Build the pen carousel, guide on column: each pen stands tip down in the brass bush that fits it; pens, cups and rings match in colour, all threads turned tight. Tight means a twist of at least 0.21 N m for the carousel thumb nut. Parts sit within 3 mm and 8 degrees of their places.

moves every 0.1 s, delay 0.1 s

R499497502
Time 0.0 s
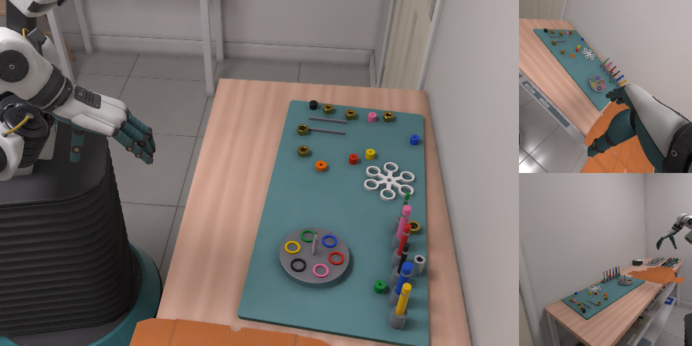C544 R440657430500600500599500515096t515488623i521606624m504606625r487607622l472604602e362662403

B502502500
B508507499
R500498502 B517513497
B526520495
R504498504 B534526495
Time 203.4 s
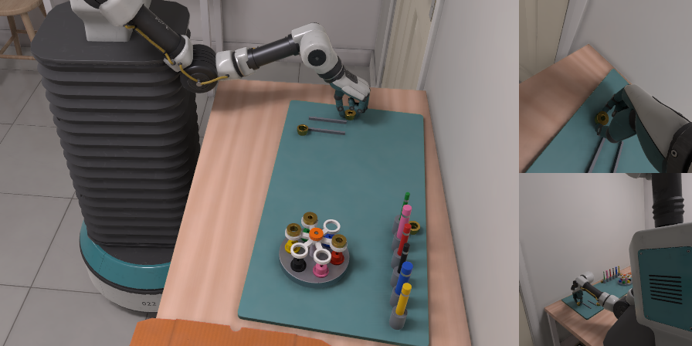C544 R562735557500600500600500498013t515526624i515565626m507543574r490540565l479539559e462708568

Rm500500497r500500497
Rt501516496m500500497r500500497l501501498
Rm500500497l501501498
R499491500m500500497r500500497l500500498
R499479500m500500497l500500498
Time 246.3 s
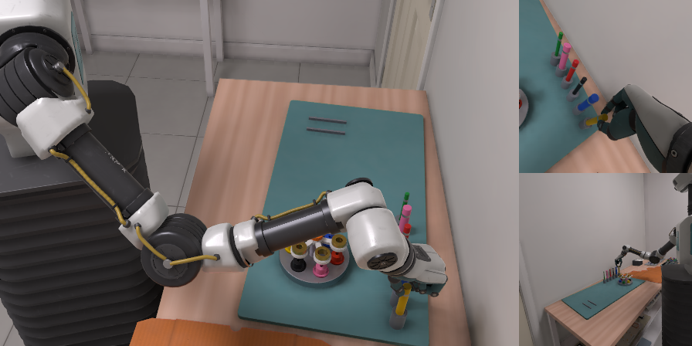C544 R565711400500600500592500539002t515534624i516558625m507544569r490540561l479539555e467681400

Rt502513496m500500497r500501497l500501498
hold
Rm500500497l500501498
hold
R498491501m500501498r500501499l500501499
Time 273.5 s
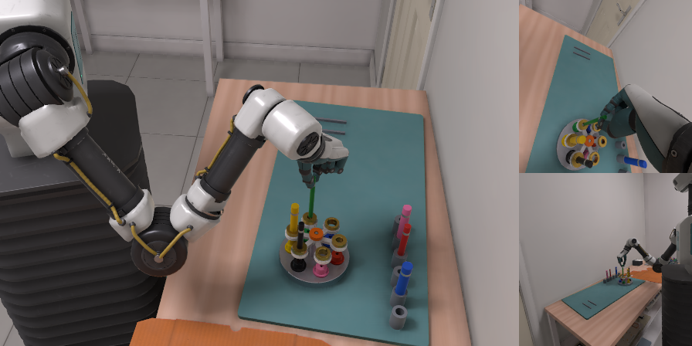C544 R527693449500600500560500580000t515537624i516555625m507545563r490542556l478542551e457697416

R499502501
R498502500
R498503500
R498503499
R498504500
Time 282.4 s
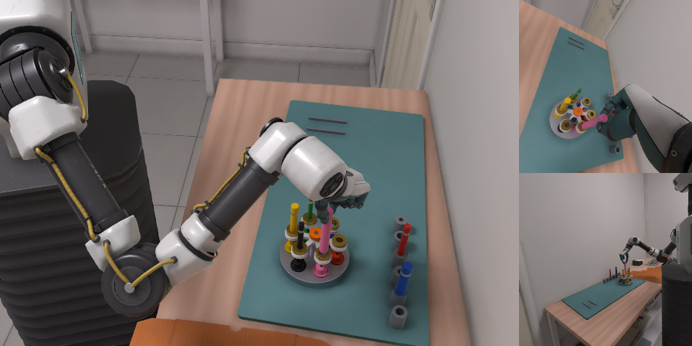C544 R533692427498600502560500580005t515530624i517557626m506545563r490543556l478542551e455682386

R499503501
R499502501
R499501501
R499502501t504514496i502487495
R498503500
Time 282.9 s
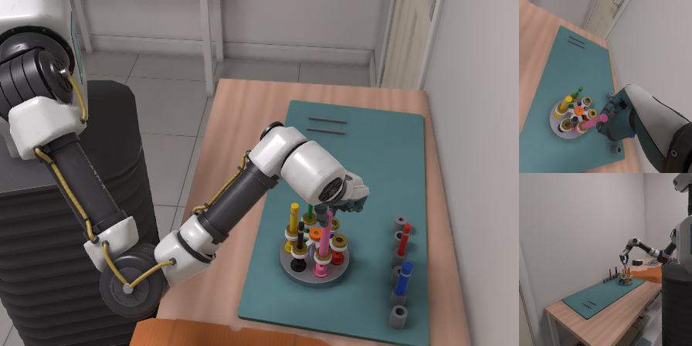C544 R533694427498600502560500580005t515530624i517557626m506545563r490543556l478542551e454683386

R498504499
R498504499
R498504499
R498505500501500499500
R498505500
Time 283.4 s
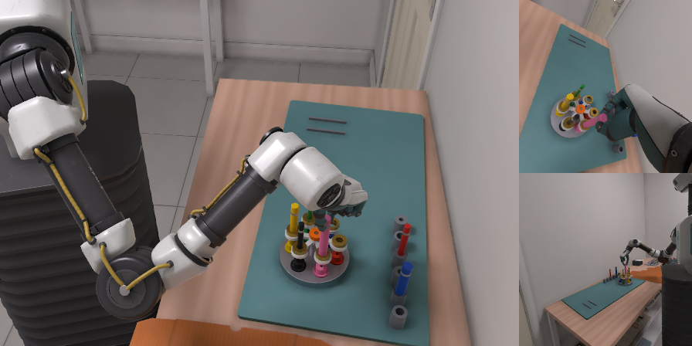C544 R532697426498600502560499580005t517530624i518556626m506545563r490543556l478542551e452683385

R499505501
R499504501
R499505501
R499505501
R499505501
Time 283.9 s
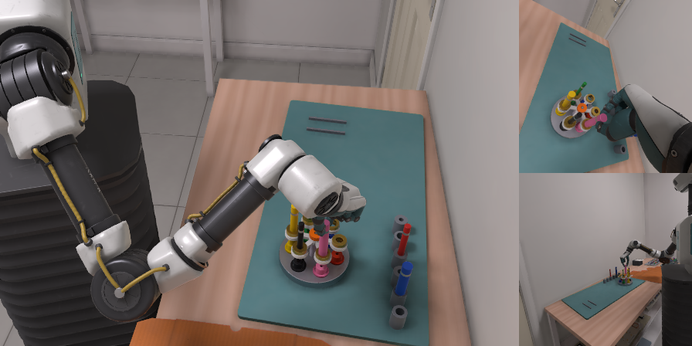C544 R532700426499600503560499580005t517530624i518556626m506545563r490543556l478542551e450684385

R499505501
R499504501
R499504501
R499504501
R499504501
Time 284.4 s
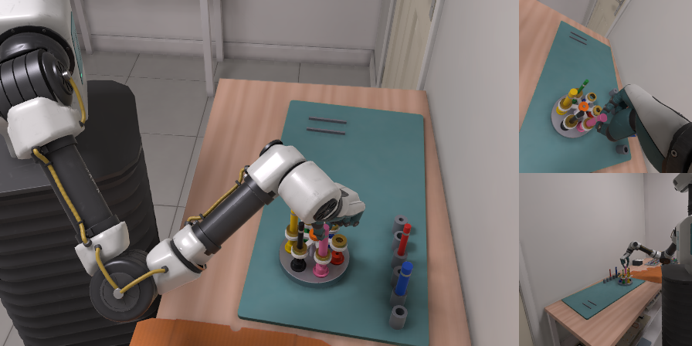C544 R532703427499600503560499580005t517530624i518557626m506545563r490543556l478542551e449685386

R500503501
R499502501
R499500501
hold
R499498501
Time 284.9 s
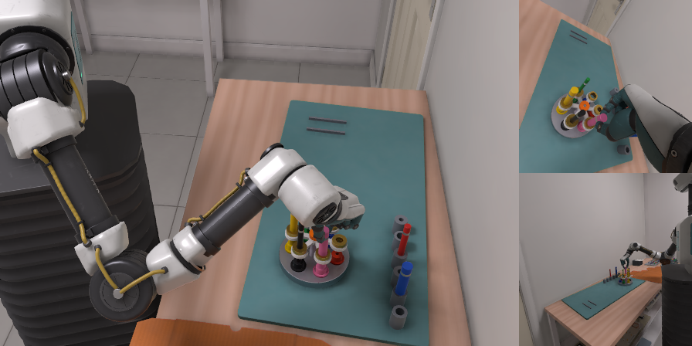C544 R532704427499600503560499580005t517530624i518556626m506545563r490543556l478542551e449686386

hold
Rt501515495i501487495
hold
hold
hold
R499498500t501508498i501492497
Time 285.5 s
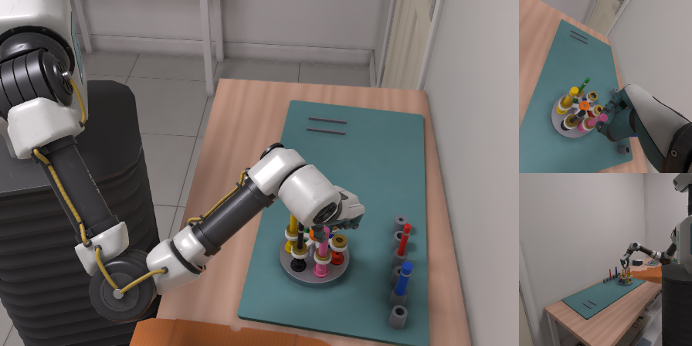C544 R532704427499600503560499580005t517531624i517557626m506545563r490543556l478542551e449686386

Rt500501500i500499500
R499497500t500498500i500502500
R499494501t500496500i500503500
R501486501t500493500i499511500m500500502r500499501l500499501
R505478499t499489500i499515499r500499502l500500503
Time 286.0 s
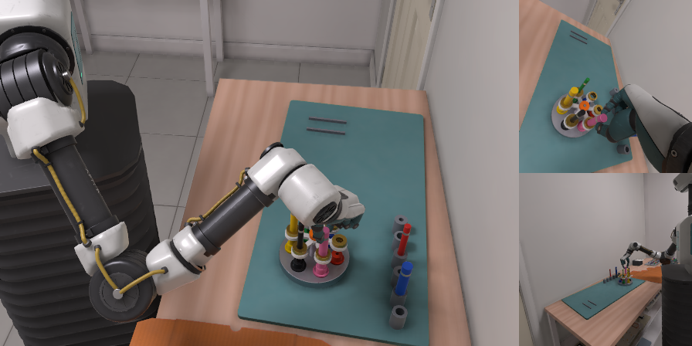C544 R532702426498600503560499580012t516526624i516562626m506545563r490543556l478542551e450685386

R519474493499500500500t499494500i499511499m500499507r500498506l500499504
R535475487i499505500m500500506r500499504l501498506
R548482483499500499500m500500506r500499506
R554491480m500500505r500499505l500500502
R554500480498500499500r500499503l500500502
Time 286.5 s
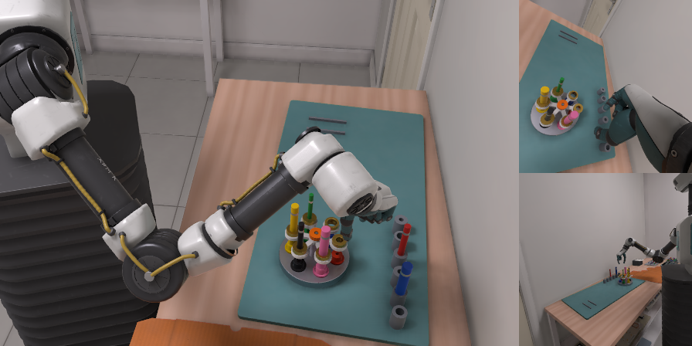C544 R552693418499600502560499580024t516520624i515574626m506544573r490540565l478540558e466680395

R551507481r500500502
R541515485498499499500m500500501
R529522488
R515523493l501499500
R506519497
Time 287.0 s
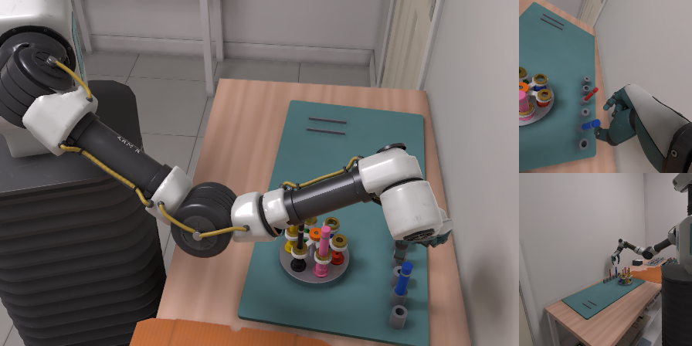C544 R568702412499600500559500580023t515520624i515574626m506544574r490540566l479539559e480670407

R501511500
hold
hold
hold
R498505499t500505500i500494500
R498511498
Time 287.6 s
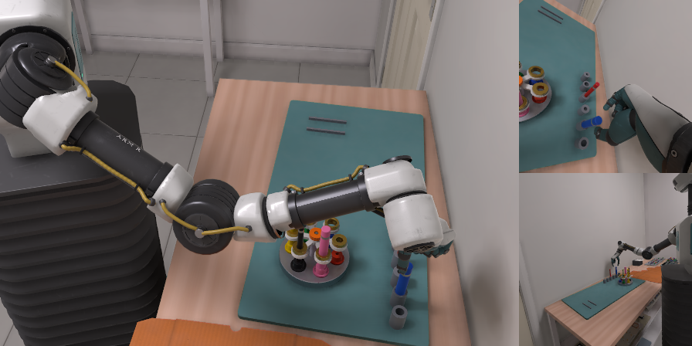C544 R568704412500600500559500580023t516520624i515573626m506544574r490540566l479539559e480671408

R497514498i500494500
R498511500t499504500i500493500
R498507501i500494500
R498503501t500504500i501493499
Rt500504500i501493500
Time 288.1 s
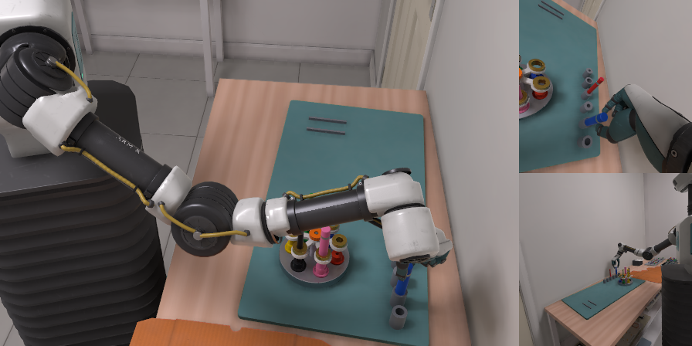C544 R568710411499600500560500580011t515527624i515563626m506544574r490540566l479539559e479672408

Rt500504500
Rt500499500i500499500
Rt501505498i501494497m500500499r500500499
Rt501511497i502489496m500500497r500500497l500500498
Rt501514496i502485495l501500497
Ri502486495m500500497r500500497
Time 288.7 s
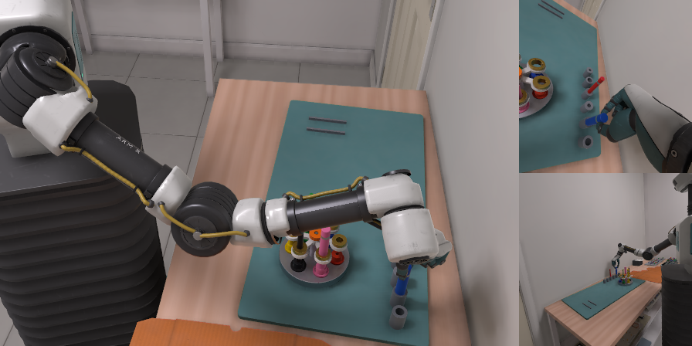C544 R568711411499600500560500580006t515530624i516559626m506544572r490540564l479539558e479672408

Rt501514497i502486495m500500497r500500497l501501497
Rm500500497r500500497
R499492500m500500497r500500497l500500498
R499481501t501513496m500500497r500500497l500500498
R498465501
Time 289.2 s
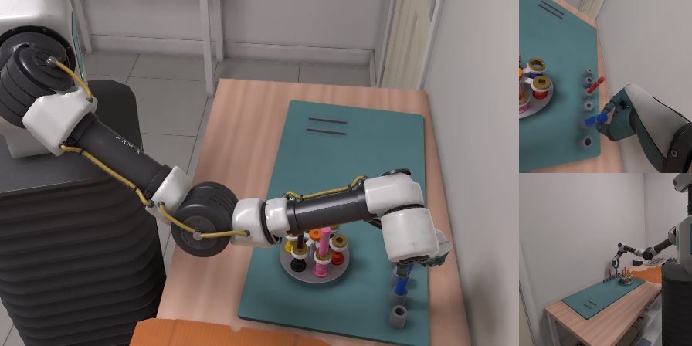C544 R568707411500600500560500580006t515530624i516559626m506544567r490540559l479540553e479672408

R496453503m500500497r500501498l500501498
R493446507
R487446515m500500497r500501498
R478455524500500500500
R469465533m500501498r499501499l500501499
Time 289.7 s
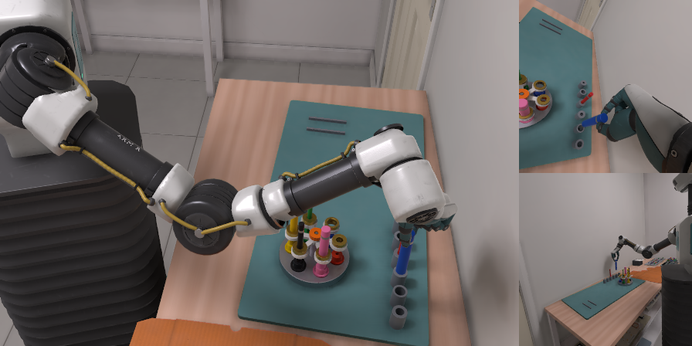C544 R564686416500600500560500580006t515530624i516559626m507544563r491541557l479540552e480669406

R463479540500500500500
R460489543
R460497544r500502499
R461503544
R465509540
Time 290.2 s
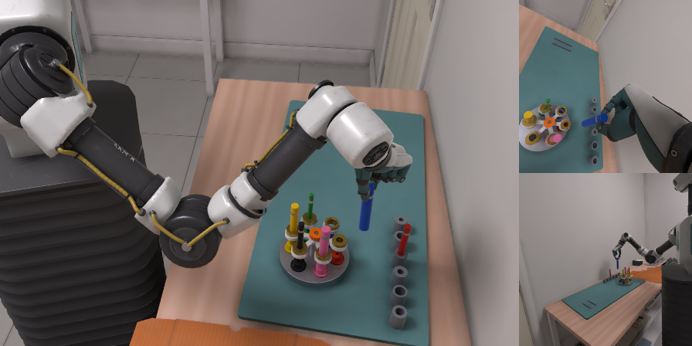C544 R546681435501600499560500580006t515530624i516559626m507545562r490543556l478541551e472682409

R470515534
R479517523
R488517513
R495513505500500500500
hold
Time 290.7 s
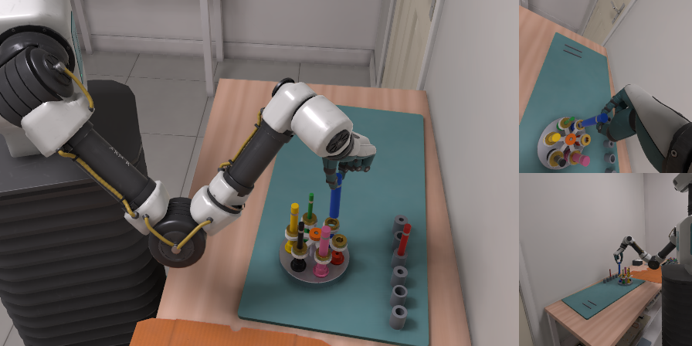C544 R538689446500600500560500580006t515530624i516559626m507545562r490543556l478541551e465691416

R499501501
hold
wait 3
R498499501
R498501501499500501500
R498503501
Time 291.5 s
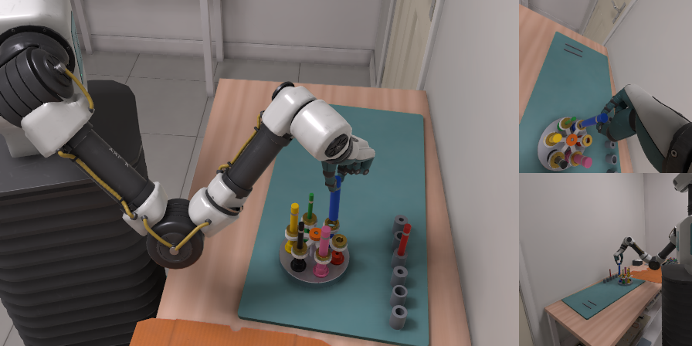C544 R538690446500600499560501580006t515530624i516559626m507545562r490543556l478541551e465691416

R499504501
R499505501
R499505501
R499504501
R499502500
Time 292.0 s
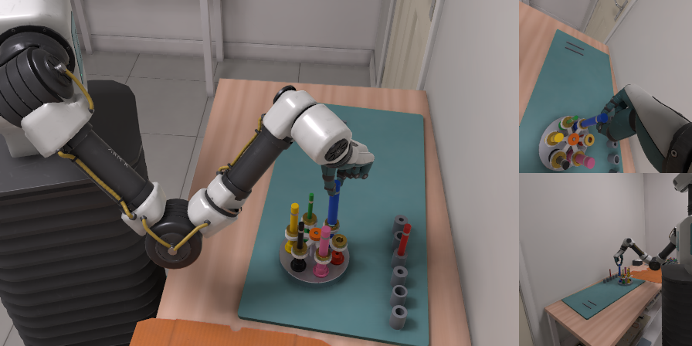C544 R538693446499600499560501580006t515530624i516559626m507545562r490543556l478541551e464692417

R498501500
R498501500
R498503501
R499504500499500501500
R499504501
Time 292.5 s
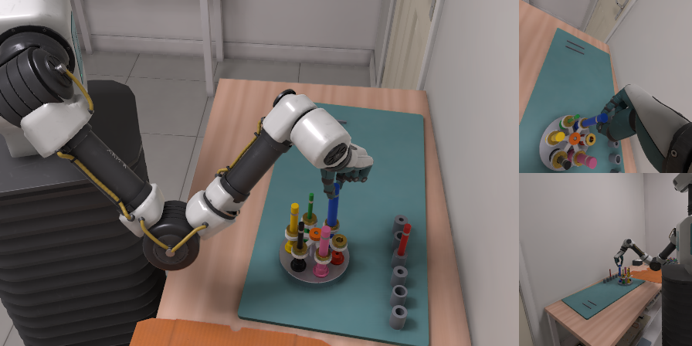C544 R537695445499600499560502580006t515530624i516559626m507545562r490543556l478541551e463693417

R500504501498500501500
R500504502
R500505502499500501500
R500504501
R499505501
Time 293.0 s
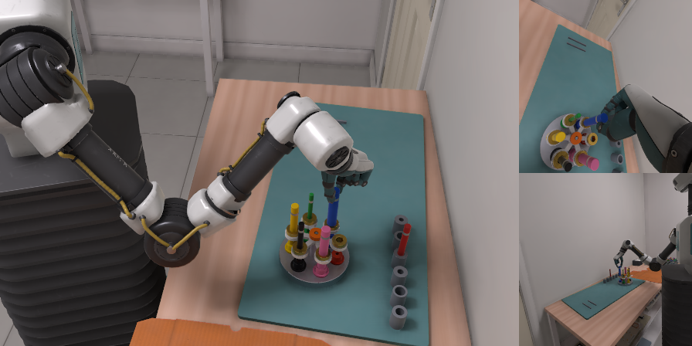C544 R538698446497600497560504580006t515530624i516559626m507545562r490543556l478541551e463694419

R499504501
R499505501
R499504501
R498505501
R498505501
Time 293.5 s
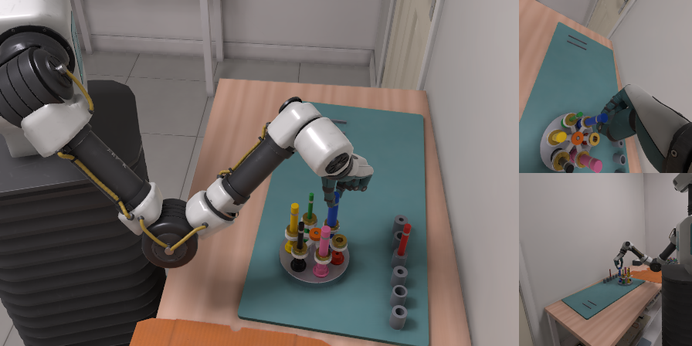C544 R538701446497600497560504580006t515530624i516559626m507545562r490543556l478541551e462695419

R499505501
R499504501
R499504501
R499503500
R499501500
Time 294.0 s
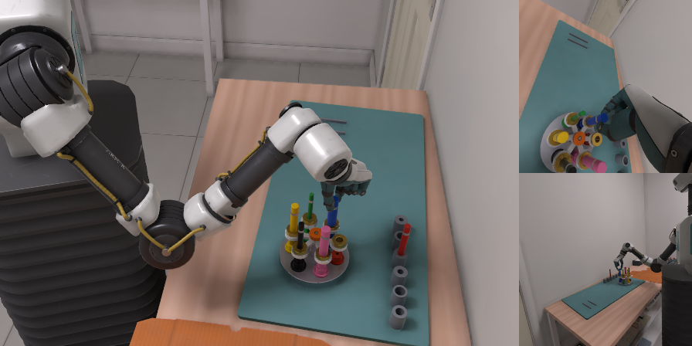C544 R538704446497600497560504580006t515530624i516559625m507545562r490543556l478541551e460696419

hold
hold
Rt501512496i502487495
R499498501t501505498i501494498
R499497501t500499500i500501500
R499495501t500498500i500503500
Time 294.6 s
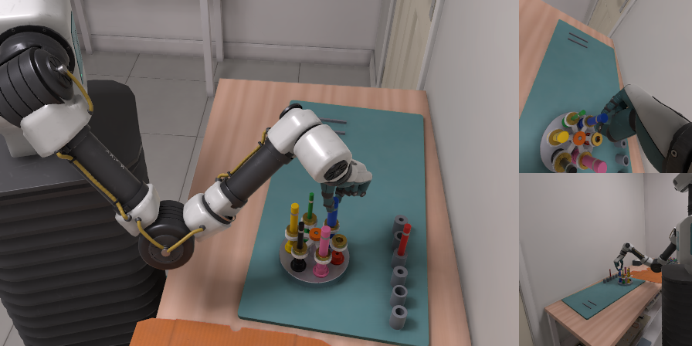C544 R538704446497600497560504580008t515529624i516559625m507545562r490543556l478541551e460696419

R500487501t500496500i499504500
R503478499t500491500i499511500m500500502r500499502l500499502
R517473495500497499500t500494500m500499507r500498506l501498505
R532474490501495499500t500498500i500506500m500499505r500499504l500499504
R546481486501493499500t500501500m500499508r500497504
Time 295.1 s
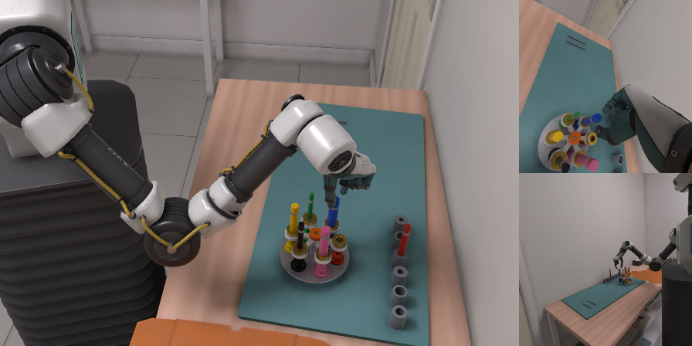C544 R542696444498600497558504581021t515522624i515570626m507544567r490542560l479540554e468689419

R550490484501493499500r500498504l500500502
R549499484501493498500m500500502
R546505485502493498500m500500502
R538513488501494498500r500500502l500500502
R529520491501495498500
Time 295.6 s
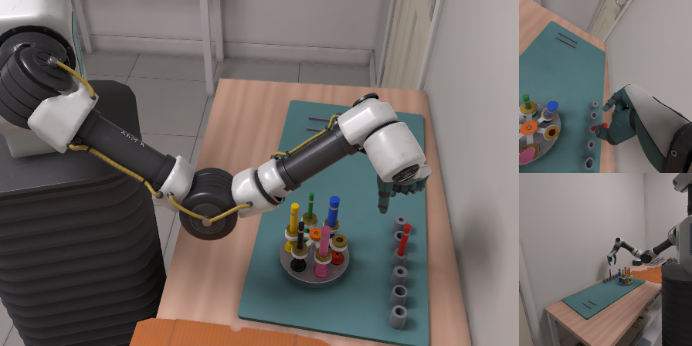C544 R565695436499600500548501588019t515523624i515571626m507543573r490540564l478540557e484671421

R517523495
R508520498r500501501l501500501
R502513500
hold
hold
